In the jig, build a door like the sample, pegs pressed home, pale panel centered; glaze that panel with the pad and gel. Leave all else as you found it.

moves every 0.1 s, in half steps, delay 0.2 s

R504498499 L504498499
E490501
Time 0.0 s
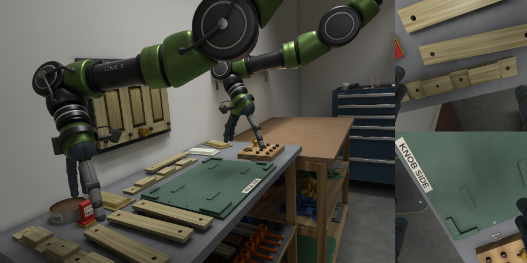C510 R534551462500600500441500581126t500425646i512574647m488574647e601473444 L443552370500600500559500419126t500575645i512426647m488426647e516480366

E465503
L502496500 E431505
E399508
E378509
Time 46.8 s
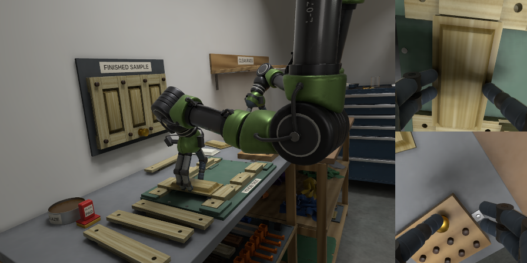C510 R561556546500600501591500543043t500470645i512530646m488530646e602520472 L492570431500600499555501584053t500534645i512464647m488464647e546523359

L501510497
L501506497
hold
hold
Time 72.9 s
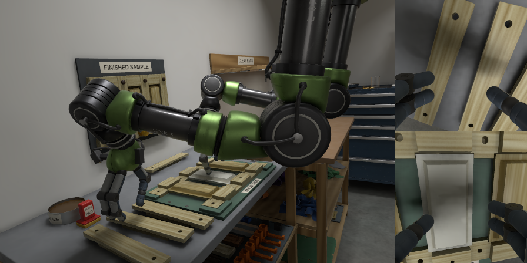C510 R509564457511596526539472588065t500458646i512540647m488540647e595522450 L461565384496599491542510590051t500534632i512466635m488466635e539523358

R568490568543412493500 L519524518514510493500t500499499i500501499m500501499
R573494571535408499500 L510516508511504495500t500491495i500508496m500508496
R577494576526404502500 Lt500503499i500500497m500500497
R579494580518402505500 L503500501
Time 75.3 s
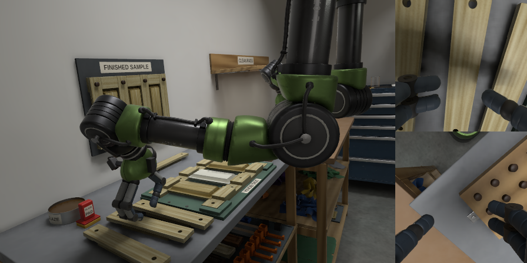C510 R587556528492600497407491464065t500458646i512540647m488540647e609523448 L465570389499600499549501587043t500531629i512470631m488471631e541523358

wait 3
R501500497
hold
hold
R502500499
hold
hold
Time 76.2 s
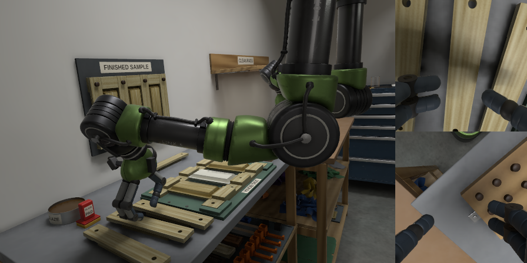C510 R587556529493600497407492463065t500458646i512540647m488540647e609523448 L465570389499600499549501587043t500531629i512470631m488471631e541523358

L503518501500504500500
L504534499500506500500
L504542499
L504534499
L504520499
hold
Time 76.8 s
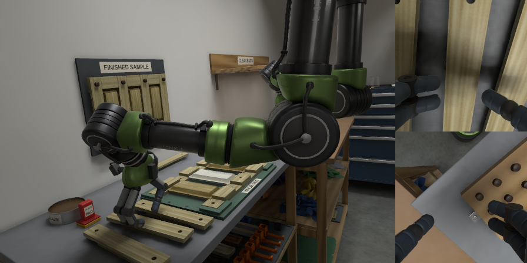C510 R587556529493600497407492463065t500458646i512540647m488540647e609523448 L465575389499600499551501586043t500531629i512470631m488471631e541523358

L502502499
hold
hold
Lt500496500i500505500m500504500
Lt500488500i500512500m500512500
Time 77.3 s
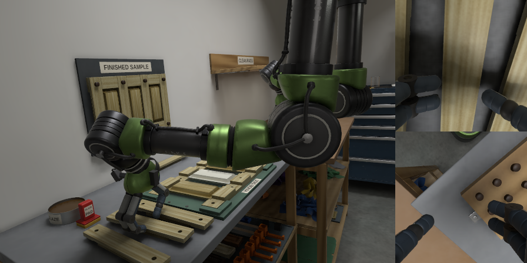C510 R587556529493600497407492463065t500458646i512540647m488540647e609523448 L466578389499600499551501586043t500531629i512470631m488471631e542523358

Lt500488500i500512500m500512500
Lt500497498i500502498m500501499
Lm500500498
hold
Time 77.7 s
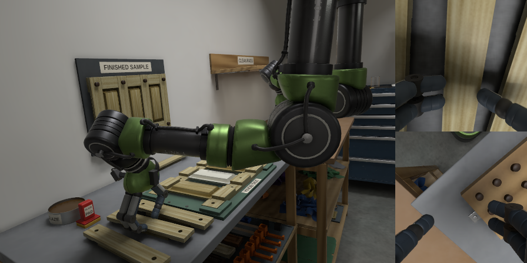C510 R587556529493600497407492463065t500458646i512540647m488540647e609523448 L465577389499600499551501586032t500525631i512476632m488476632e542523358

Lt500496499i500505499m500504499
Li500505500
hold
hold
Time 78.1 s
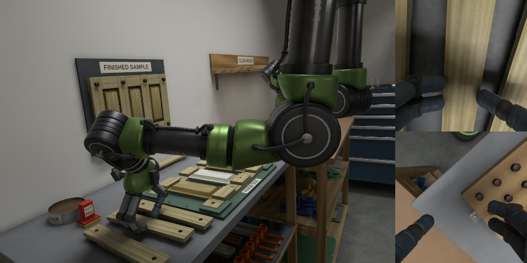C510 R587556529493600497407492463065t500458646i512540647m488540647e609523448 L465577389499600499551501586030t500523628i512476630m488476630e542523358

Lt500497500m500504499
Li500505499
Lt500496499i500505498m500505498
hold
R500498500500498500500 Lt500495498i500506498m500506498
R495490503500484500500
R487482509502464499500 L502502499t500493498i500507498m500507498
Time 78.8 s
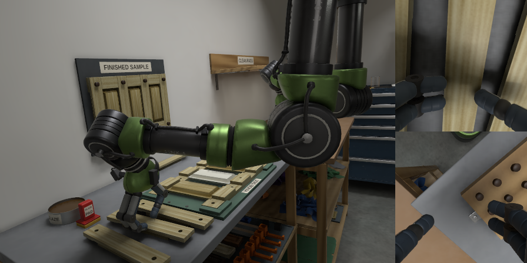C510 R587556529493600497407492463065t500458646i512540647m488540647e609523448 L465577389499600499551501586029t500522628i512477631m488476631e541523358

R478484514503438498500
R472494519504418495500 Lt500492497i500508497m500508497
R468504521504404495500
R465506523507400496500
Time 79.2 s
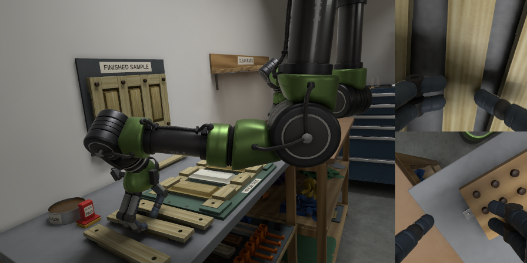C510 R584554531495600496423494436065t500458646i512540647m488540647e609523448 L465577389499600499551501586029t500522628i512476631m488476631e541523358

R465508523508400497500 Lt500491496i500509496m500509496
R467508522509404499500
R473506518507418500500 Lt500490495i500510496m500510496
R481504515506438501500 L502500499
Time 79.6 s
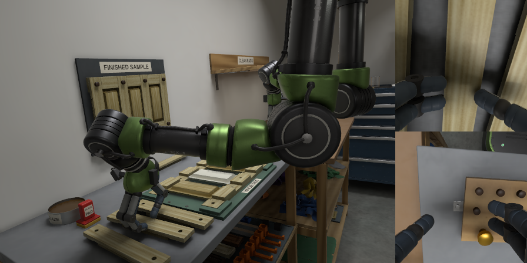C510 R578555535500600497466497406065t500458646i512540647m488540647e610523446 L465577389499600499551501586029t500522628i512476631m488476631e541523358

R489500509503464501500 L502492499497500502500t500489494i500511495
L504476502495500503500t500488494m500511495
R500498500501496502500 L511450517493502504500
L524430537
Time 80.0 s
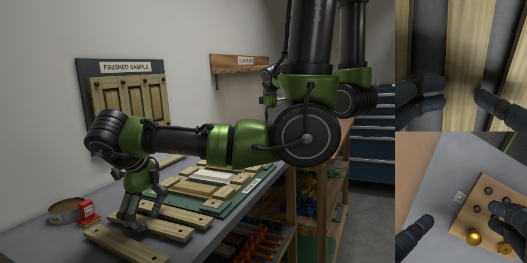C510 R575556537500600500501500400065t500458646i512540647m488540647e611523445 L465577389499600498551502586029t500522628i512477631m488477631e542523358

R503500498 L547438572502504499500t500486493i500513495m500512495
L565462603507504496500
L577486624507506496500t500485492i500513494m500513494
L577500624506506498500
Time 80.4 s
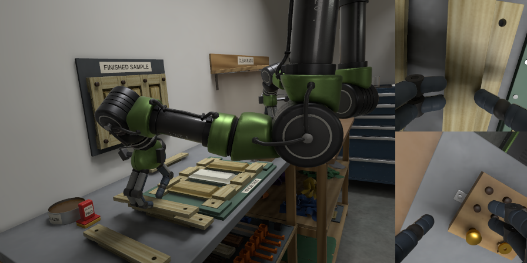C510 R575556537500600500501500400065t500458646i512540647m488540647e611523444 L470567397498600497552504585029t500522628i512477631m488477631e543523358

L563518600
L544532567t500484490i500514493m500514493
L522528533
hold
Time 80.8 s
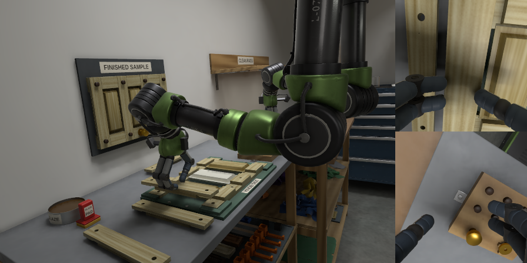C510 R575556537500600500501500400065t500458646i512540647m488540647e611523444 L482567417499600499555502583029t500523628i512477631m488477631e546523358

Lt500482490i500516493m500515493
L501500497502502499500
Lt500481488i500516492m500516492
hold
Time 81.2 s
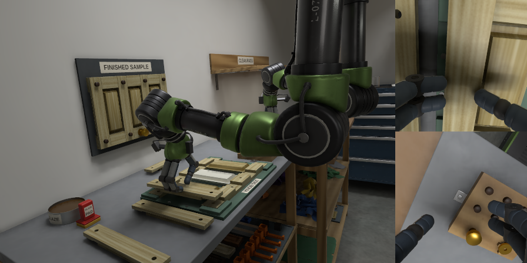C510 R575556537500600500501500400065t500458646i512540647m488540647e611523444 L484570420499600500555501583029t500522628i512477631m488477631e546523358

hold
L502500496502498499500t500480487i500518491m500517491
L504502495
L503506493
L501510494503500501500t500479486i500519491m500518491
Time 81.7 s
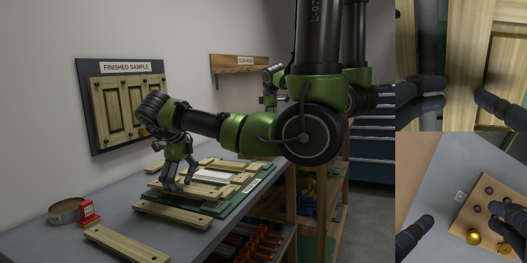C510 R575556537500600500501500400065t500458646i512540647m488540647e611523444 L484571419500600500555500583029t500522628i512477631m488477631e547523357

L499510496
L501508497t500478485i500519490m500519490
L503504498
L505504497
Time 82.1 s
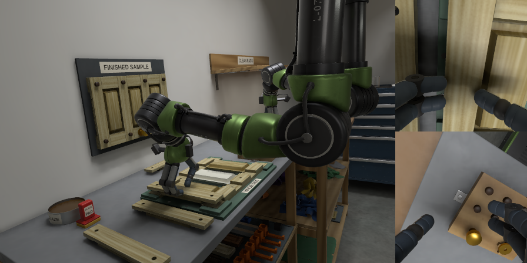C510 R575556537500600500501500400065t500458646i512540647m488540647e611523444 L484572419500600501555499583029t500522628i512477631m488477631e547523357

L504504499
hold
L501502502
hold
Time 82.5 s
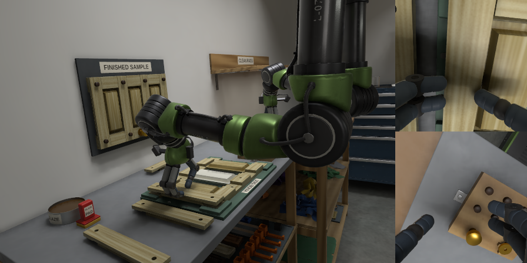C510 R575556537500600500501500400065t500458646i512540647m488540647e611523444 L485573419500600501555499583029t500522628i512477631m488477631e547523357

hold
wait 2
L502502499
L502506499
L502510499
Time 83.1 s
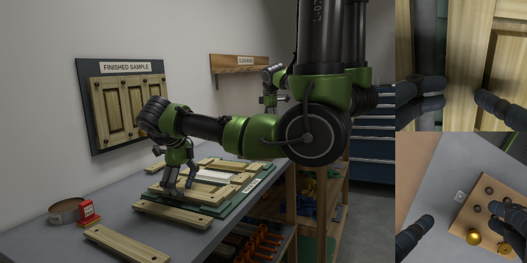C510 R575556537500600500501500400065t500458646i512540647m488540647e611523444 L484573419500600501555499583029t500522628i512477631m488477631e547523357

L502508499
L502506499
hold
hold
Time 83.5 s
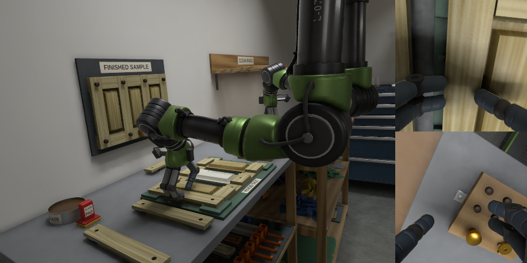C510 R575556537500600500501500400065t500458646i512540647m488540647e611523444 L485575419500600501555499583029t500522628i512477631m488477631e547523357

L502498499
hold
hold
hold
Lt500480488i500517492m500517492
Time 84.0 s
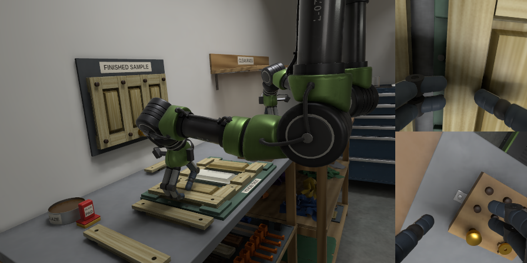C510 R575556537500600500501500400065t500458646i512540647m488540647e611523444 L485575419500600501555499583029t500522628i512477631m488477631e547523357

L501500497t500491495i500508497m500507497
Lt500501500i500499500m500499500
Lt500502500i500498500m500498500
Lt500503500i500496500m500496500
Li500497500m500497500
hold
Lt500502500
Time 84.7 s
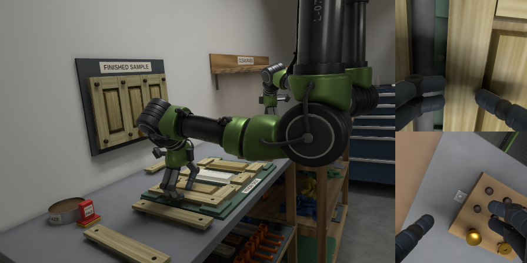C510 R575556537500600500501500400065t500458646i512540647m488540647e611523444 L484575419500600501555499583031t500524628i512475631m488475631e547523357

L502498499
L502488499
L501476497
L494464480498500501500t500500501
L485460455
